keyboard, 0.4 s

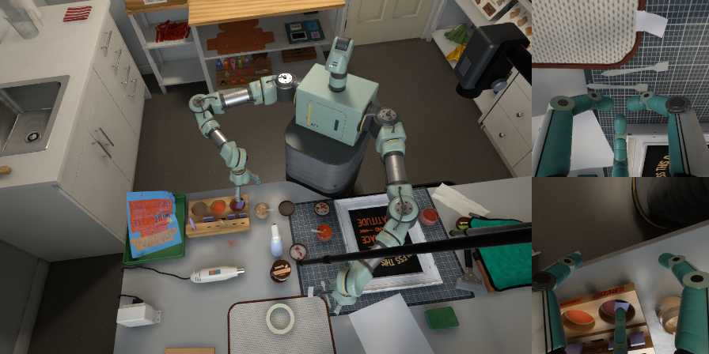R -185 1243 733, 0 100 0, 73 0 -68, 119, tips 0 -67 147, 58 34 147, -59 34 147. L 194 1244 249, 0 100 0, -58 0 82, 21, tips 0 18 133, 16 -9 132, -16 -9 132. Base. Camera 1280, -6 84 53, 100 7 0

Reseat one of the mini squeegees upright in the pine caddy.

R> f5 x1
